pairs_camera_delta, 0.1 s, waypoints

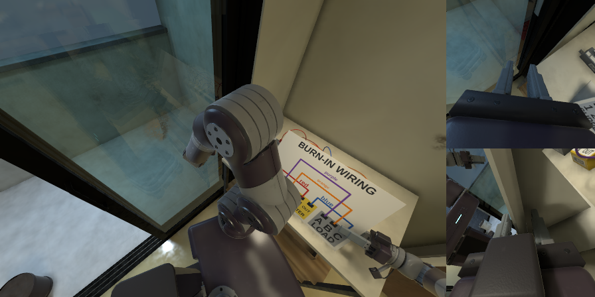R 456 295 591, -73 -41 55, 65 -14 75, 40. L -69 -22 689, 5 -18 98, 100 6 -4, 28. Base. Head 70 52. Camera 747, 0 -62 -79

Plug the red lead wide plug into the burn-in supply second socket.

R: position x=+0 y=+0 z=-1 rotation rx=+0.5 ry=-0.3 rz=+0.2 grip=+2 | L: position x=-1 y=+0 z=+0 rotation rx=+0.1 ry=+0.0 rz=-0.4 | base forward=+0 left=+0 turn_left=+0.1 | head pan=-0.1 tilt=+0.0
